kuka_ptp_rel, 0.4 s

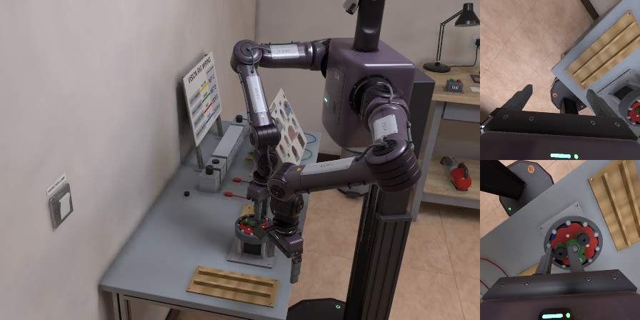R joints 94 -2 -129 102 -50 -4 -122, 336 23 139, 1 1 -100, 73 68 1, 29. L joints 91 76 -122 121 -62 -15 -28, 328 322 170, -1 -1 -100, 36 -93 0, 109. Torso joints 876. Base. Camera 608 1370 1069, -13 -87 -47, -99 13 3

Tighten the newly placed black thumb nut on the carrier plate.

R: PTP_REL {A1 1.83, A2 -1.85, A3 -2.41, A4 0.31, A5 2.84, A6 1.03, A7 -29.15}
L: PTP_REL {A1 -0.23, A2 -0.15, A3 -0.13, A4 -0.23, A5 0.36, A6 -0.09, A7 -0.14}
SET_torso({t1 1.8})
